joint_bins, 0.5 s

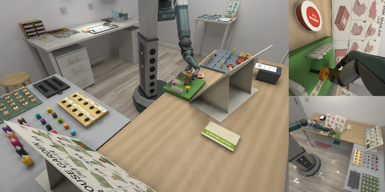R joints 102 78 63 -17 -58, -126 -746 859, -61 -37 -71, 51 -86 1, 10, tips 14 30 124, 15 64 125, 6 45 63. Torso joints 749. Base. Camera -647 -1397 1357, 27 74 -62, 94 -35 -2

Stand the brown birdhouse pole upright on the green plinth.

128 128 129 126 127 67 126 101 134 125 155 134 128 127 134 128 128 128 128
